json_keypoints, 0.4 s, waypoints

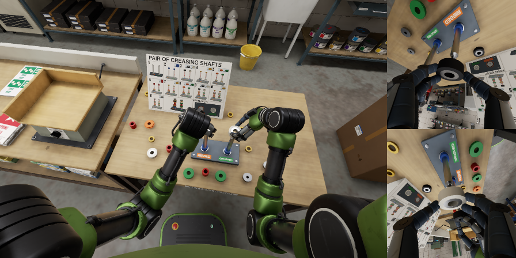R 474 -182 242, 9 50 -86, -94 34 10, 41, tips 0 -29 144, 12 31 146, -12 26 146. L 490 -56 241, 26 -44 -86, 76 64 -9, 41, tips 0 29 145, 12 -31 147, -12 -27 146. Base. Head 0 58. Camera 102 -1 857, 52 0 -85, 0 -100 0
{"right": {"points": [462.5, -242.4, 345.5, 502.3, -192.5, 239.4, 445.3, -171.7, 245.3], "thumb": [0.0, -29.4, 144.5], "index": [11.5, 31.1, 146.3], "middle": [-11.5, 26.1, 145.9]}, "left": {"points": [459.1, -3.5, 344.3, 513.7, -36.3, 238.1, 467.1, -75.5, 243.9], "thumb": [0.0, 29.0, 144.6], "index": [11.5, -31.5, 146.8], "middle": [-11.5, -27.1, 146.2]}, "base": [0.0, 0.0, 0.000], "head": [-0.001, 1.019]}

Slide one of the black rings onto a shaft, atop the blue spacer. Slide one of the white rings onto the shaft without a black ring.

{"right": {"points": [463.5, -243.7, 226.9, 495.7, -191.0, 121.5, 452.7, -175.4, 126.2], "thumb": [0.0, -11.4, 139.5], "index": [11.5, 12.1, 141.3], "middle": [-11.5, 12.3, 141.6]}, "left": {"points": [460.4, 5.7, 223.3, 509.2, -37.5, 119.9, 474.0, -66.8, 125.9], "thumb": [0.0, 11.9, 139.6], "index": [11.5, -12.5, 141.8], "middle": [-11.5, -14.1, 142.3]}, "base": [-0.1, 0.0, 0.000]}
